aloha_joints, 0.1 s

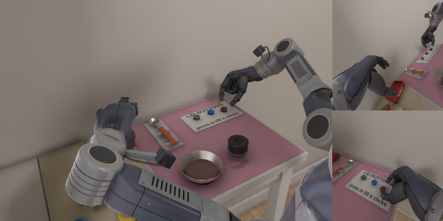R joints -16 36 56 82 17 -83 -18, 582 -226 864, 8 57 -82, 99 -13 0, 19, tips 15 23 125, 15 71 126, 6 43 75, -10 40 66, -21 39 60. L joints -2 24 34 99 59 -87 -64, 541 191 985, 49 -41 -77, -53 56 -64, 72, tips 15 -3 124, 23 -90 125, 6 -91 125, -10 -40 66, -22 -39 59. Torso joints 576. Base. Camera 87 460 1358, 65 -54 -53, -67 -73 -7
[-0.041, 0.413, 0.595, 1.725, 1.029, -1.523, -1.116, 0.75, 0.015, -0.003, 0.124, 0.023, -0.090, 0.125, 0.006, -0.091, 0.125, -0.010, -0.040, 0.066, -0.022, -0.039, 0.059, -0.287, 0.621, 0.971, 1.428, 0.291, -1.452, -0.319, 0.20, 0.015, 0.023, 0.125, 0.015, 0.071, 0.126, 0.006, 0.043, 0.075, -0.010, 0.040, 0.066, -0.021, 0.039, 0.060, 0.576, 0.000, 0.000, 0.000]

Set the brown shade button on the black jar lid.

[-0.041, 0.413, 0.595, 1.725, 1.029, -1.524, -1.116, 0.75, 0.015, -0.003, 0.124, 0.023, -0.090, 0.125, 0.006, -0.090, 0.125, -0.010, -0.040, 0.066, -0.022, -0.040, 0.059, -0.307, 0.599, 0.973, 1.402, 0.298, -1.401, -0.325, 0.20, 0.015, 0.023, 0.125, 0.015, 0.072, 0.126, 0.006, 0.043, 0.075, -0.010, 0.040, 0.066, -0.021, 0.039, 0.060, 0.576, 0.000, 0.000, 0.000]
